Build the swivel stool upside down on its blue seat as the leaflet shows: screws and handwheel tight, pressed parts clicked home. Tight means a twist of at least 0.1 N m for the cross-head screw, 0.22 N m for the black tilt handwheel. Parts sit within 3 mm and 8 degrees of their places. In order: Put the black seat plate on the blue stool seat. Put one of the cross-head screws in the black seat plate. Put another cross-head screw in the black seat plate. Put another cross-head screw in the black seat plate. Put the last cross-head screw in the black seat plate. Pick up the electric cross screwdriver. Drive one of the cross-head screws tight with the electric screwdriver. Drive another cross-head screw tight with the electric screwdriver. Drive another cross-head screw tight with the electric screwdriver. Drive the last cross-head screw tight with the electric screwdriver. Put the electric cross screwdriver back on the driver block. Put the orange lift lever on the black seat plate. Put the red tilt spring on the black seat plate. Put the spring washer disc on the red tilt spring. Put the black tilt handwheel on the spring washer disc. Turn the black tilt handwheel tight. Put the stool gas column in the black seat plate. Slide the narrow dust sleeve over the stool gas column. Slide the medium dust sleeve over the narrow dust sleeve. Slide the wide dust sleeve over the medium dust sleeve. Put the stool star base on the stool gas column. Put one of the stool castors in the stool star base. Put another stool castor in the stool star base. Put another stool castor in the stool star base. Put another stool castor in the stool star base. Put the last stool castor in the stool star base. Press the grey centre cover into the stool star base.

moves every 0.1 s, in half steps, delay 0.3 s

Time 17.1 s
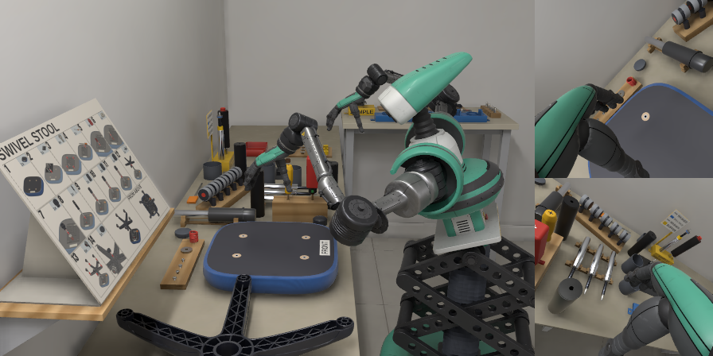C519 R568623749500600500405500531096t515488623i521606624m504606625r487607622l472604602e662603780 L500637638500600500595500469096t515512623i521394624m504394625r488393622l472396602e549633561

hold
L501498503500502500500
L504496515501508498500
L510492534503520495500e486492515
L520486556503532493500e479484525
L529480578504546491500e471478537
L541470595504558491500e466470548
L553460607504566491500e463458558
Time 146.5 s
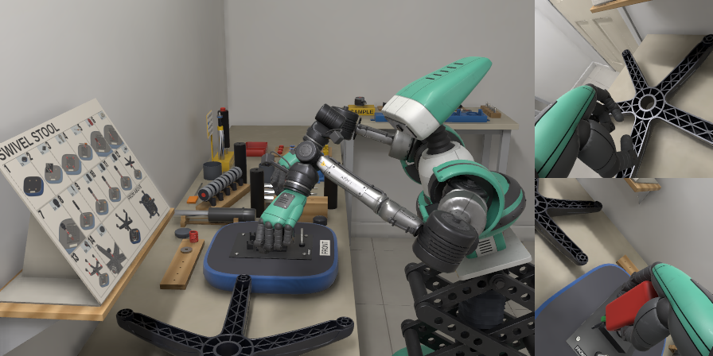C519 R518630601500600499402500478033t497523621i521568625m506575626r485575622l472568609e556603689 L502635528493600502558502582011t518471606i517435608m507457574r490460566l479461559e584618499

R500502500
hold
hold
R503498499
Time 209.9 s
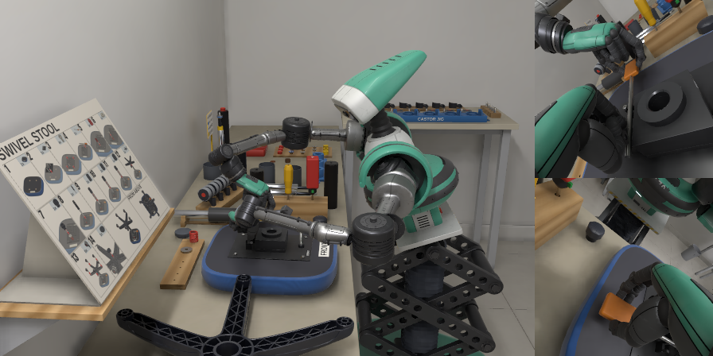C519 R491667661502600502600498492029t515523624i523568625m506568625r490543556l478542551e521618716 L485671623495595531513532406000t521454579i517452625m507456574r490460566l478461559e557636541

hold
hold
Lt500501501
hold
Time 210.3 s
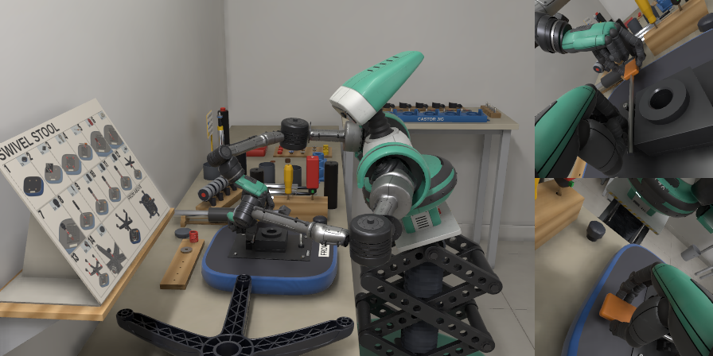C519 R490668661503600502600497492029t514523624i523568625m507568625r490543556l478542551e520619717 L484672624496595530513531406000t521456580i517452624m507456574r490460566l478461559e557636541

L502490501
L502480501t500500501
Rt506541483i499479493 L502472501t500499500
L502470501t500498499
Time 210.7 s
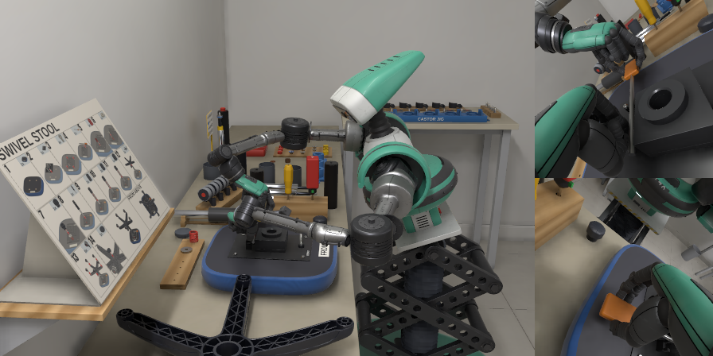C519 R490667661503600502600498492029t514523624i523568625m507568625r490543556l478542551e521618716 L484672624495595531513531406000t521457581i517452624m507456574r490460566l478461559e557636541

L503470504
Ri497481493m498479491 L503470504t500499499
L502474501
L502476501
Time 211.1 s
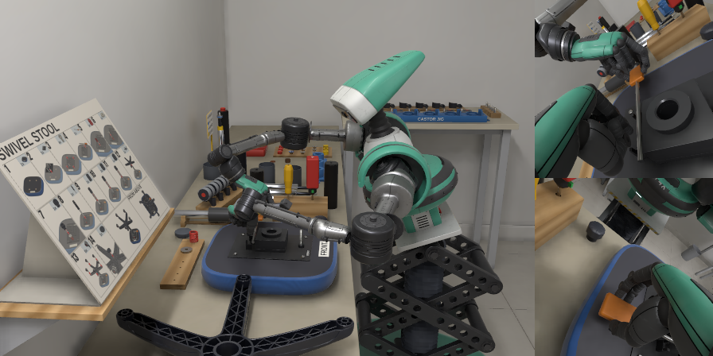C519 R490667661502600502600498492029t515523624i525567625m507568625r490543556l478542551e521618716 L484666624495595531513531406000t521457581i517452624m507456574r490460566l478461559e557635541

L501484503
hold
L500500500501500498500
hold
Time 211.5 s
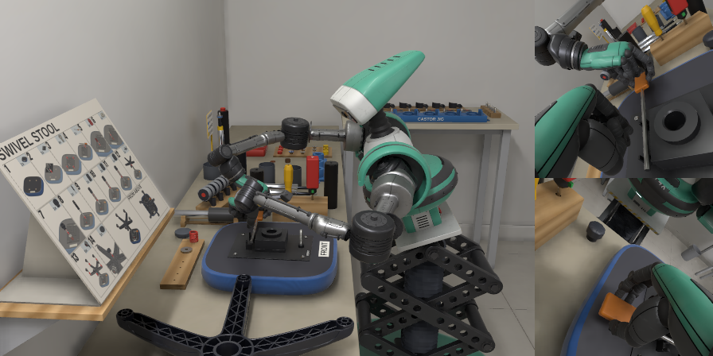C519 R490667661502600502600498492029t515523624i525568625m505568625r490543556l478542551e521618716 L485660624495595531513531406000t521456581i517452624m507456574r490460566l478461559e557634541

hold
R500498500500502500500 L500506500
R501496503 L503512499
R500498504500504500500 L503514499500502500500
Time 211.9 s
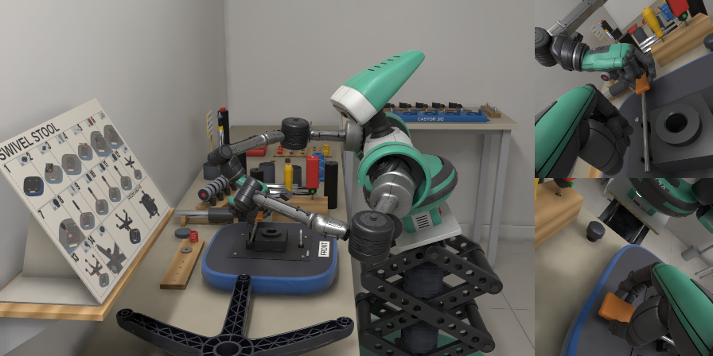C519 R490667661503600502600498492029t516523624i525568625m505568625r490543556l478542551e521619716 L485660624496595531513532406000t521456581i517452624m507456574r490460566l478461559e556634541

R500500504500504500500i496480493m500480492 L502512501502502501500
R500500504500504500500 L502512501
R500500504500504500500 L503514499
R501502503500504500500t505541483i498479493 L503510499501502498500
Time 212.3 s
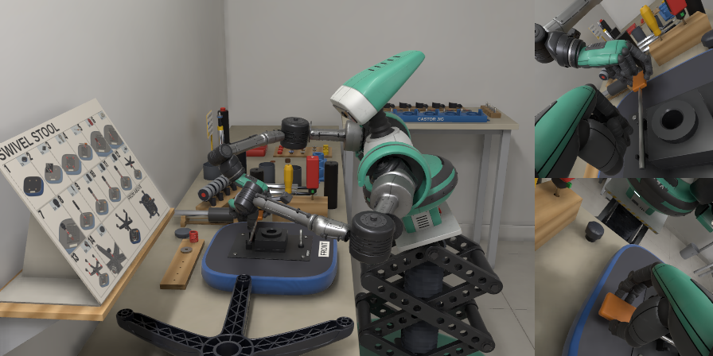C519 R490667661503600502599498489029t515523624i525568625m505568625r490543556l478542551e521618717 L485662624496595532512532406000t521456581i517452624m507456574r490460566l478461559e557634541

R502506501
R502508501 L499498502500500500500
R500508500
R500504500
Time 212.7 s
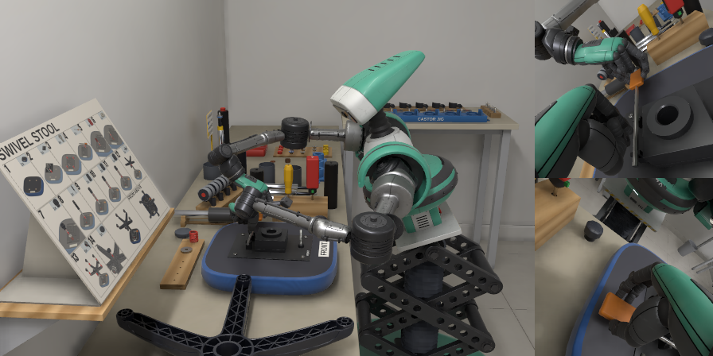C519 R490668662503600501599498487029t516523624i524568625m506568625r490543556l478542551e521619719 L485665624497594533511533406000t521456581i517452624m507456574r490460566l478461559e557635541

hold
hold
L501502498
L503506499
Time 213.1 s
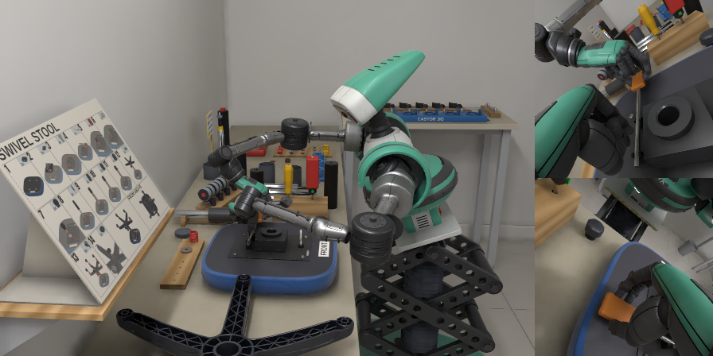C519 R490669662503600501599498487029t516523624i525568625m506568625r490543556l478542551e520620719 L485665624496595532512533406000t521456581i517452624m507456574r490460566l478461559e557635541

L502510501
L502510501
L500510500
L501510498
L500510500
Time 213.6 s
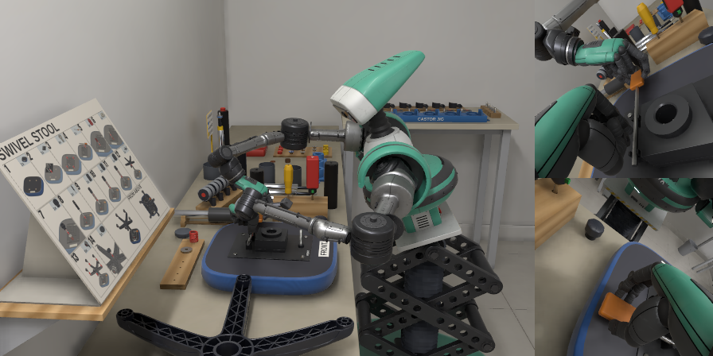C519 R490669662502600501599498487029t516523624i525568625m506568625r490543556l478542551e520620719 L485666624496595532512533406000t521456581i517452624m507456574r490460566l478461559e557635541

L500510500
L500512500
L500516500
L500520500
